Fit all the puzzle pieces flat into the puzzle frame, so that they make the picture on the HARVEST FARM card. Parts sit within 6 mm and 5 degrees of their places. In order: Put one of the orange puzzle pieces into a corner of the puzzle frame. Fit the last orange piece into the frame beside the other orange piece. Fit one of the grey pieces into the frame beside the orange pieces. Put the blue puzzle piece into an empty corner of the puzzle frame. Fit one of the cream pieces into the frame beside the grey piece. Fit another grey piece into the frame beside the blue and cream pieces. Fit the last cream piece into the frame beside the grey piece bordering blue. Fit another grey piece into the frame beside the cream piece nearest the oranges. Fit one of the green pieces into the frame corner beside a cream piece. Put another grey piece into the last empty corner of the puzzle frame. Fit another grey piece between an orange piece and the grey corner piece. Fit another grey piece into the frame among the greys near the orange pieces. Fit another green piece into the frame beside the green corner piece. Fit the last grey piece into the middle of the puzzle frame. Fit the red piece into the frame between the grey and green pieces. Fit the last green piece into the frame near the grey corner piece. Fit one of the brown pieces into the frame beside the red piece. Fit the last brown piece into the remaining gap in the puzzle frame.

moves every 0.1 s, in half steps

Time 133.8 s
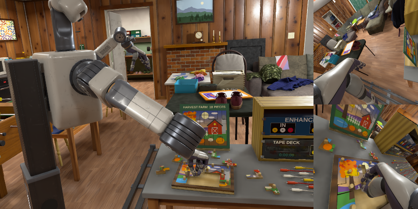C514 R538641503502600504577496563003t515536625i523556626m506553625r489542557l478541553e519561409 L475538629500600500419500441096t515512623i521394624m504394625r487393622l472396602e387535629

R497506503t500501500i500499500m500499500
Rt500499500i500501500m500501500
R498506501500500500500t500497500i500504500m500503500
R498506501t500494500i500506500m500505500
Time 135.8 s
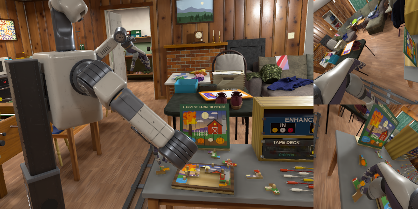C514 R502636525500600500578500562017t515531625i524563626m507563625r490540566l478539560e516582433 L475538629500600500419500441096t515512623i521394624m504394625r487393622l472396602e387535629

R500516500
R501510502
hold
hold
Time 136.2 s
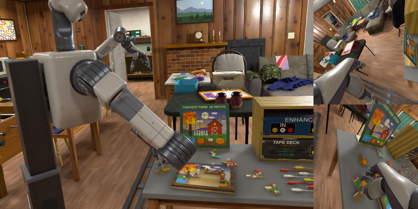C514 R501639526500600500578500562017t515531625i524563626m507563625r490540566l479539560e516582433 L475538629500600500419500441096t515512623i521394624m504394625r487393622l472396602e387535629

hold
R500506497
R500512497
R500518500
R500520500t500506500i500494500m500495500
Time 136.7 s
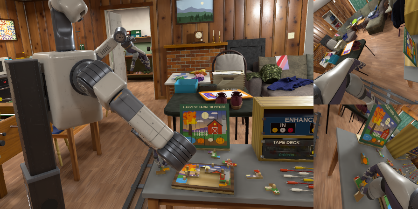C514 R501641525500600500578500562017t515531625i524563626m507563625r490540566l479539560e515583433 L475538629500600500419500441096t515512623i521394624m504394625r487393622l472396602e387535629

R500518500
R500512500t500506500i500494500m500495500
Rt500506500i500493500m500495500
Rt500506500i500493500m500495500
